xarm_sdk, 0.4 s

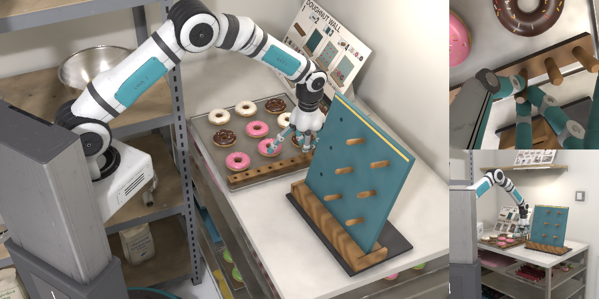R 588 -338 69, 0 0 -100, -40 -92 -1, 6, tips 0 -12 145, 106 -34 135, 5 7 146, -8 10 146, -105 -35 135. Base. Camera -563 -835 1146, 62 43 -66, 54 -84 -3
arm.set_servo_cartesian([588.2, -337.9, 69.5, -179.6, -0.1, -23.7])
arm.set_gripper_position(33)
arm.move_thumb(0.0, -11.8, 145.3)
arm.move_index(106.1, -34.5, 134.9)
arm.move_middle(5.1, 7.2, 145.9)
arm.move_ring(-7.9, 9.9, 146.2)
arm.move_little(-105.4, -34.6, 135.1)
base.move(0.0, 0.0, 0.0)

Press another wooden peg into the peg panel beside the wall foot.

arm.set_servo_cartesian([576.4, -339.8, 127.9, -181.9, -3.1, -19.1])
arm.set_gripper_position(109)
arm.move_thumb(0.0, 17.9, 121.6)
arm.move_index(97.5, -31.4, 141.1)
arm.move_middle(-11.5, -16.2, 124.1)
arm.move_ring(9.8, -13.3, 124.7)
arm.move_little(-95.6, -31.4, 141.9)
base.move(0.1, 0.0, 0.0)
